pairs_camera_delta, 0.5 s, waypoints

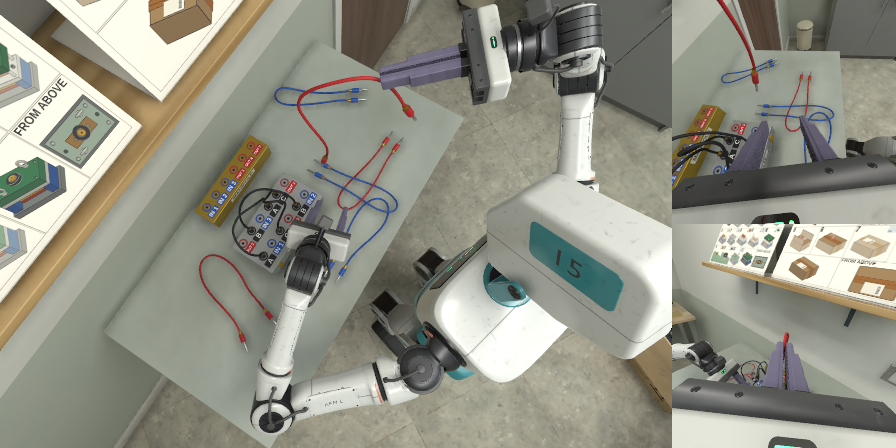R 82 -230 564, -96 12 26, -6 -97 23, 4. L -12 -36 891, 18 -51 84, 97 25 -6, 56. Base. Camera 1085, 0 -22 -97

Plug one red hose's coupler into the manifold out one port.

R: position x=-1 y=+2 z=-3 rotation rx=+0.0 ry=-0.2 rz=+0.0 grip=-4 | L: position x=+0 y=+0 z=-1 | base forward=+0 left=+0 turn_left=+0.0
